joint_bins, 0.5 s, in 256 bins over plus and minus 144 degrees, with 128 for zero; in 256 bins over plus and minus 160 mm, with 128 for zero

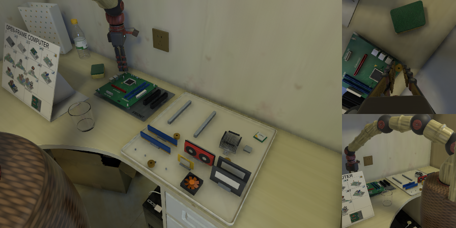R joints -6 65 16 45 0 55 -100, 820 86 846, -1 0 -100, 96 28 -1, 22. Torso joints 313. Base. Camera -2 -407 1379, 70 21 -68, 29 -96 0

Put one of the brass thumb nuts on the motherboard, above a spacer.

128 128 128 128 128 128 128 34 128 128 128 128
